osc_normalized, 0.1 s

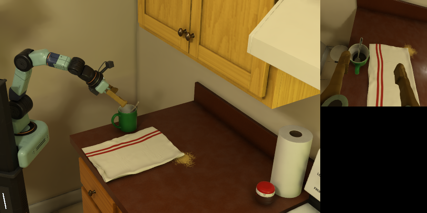R 152 -393 1102, 43 -56 -71, -80 -60 0, 100. Camera -1363 -935 1962, 85 21 -49, 25 -97 2

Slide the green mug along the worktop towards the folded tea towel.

done
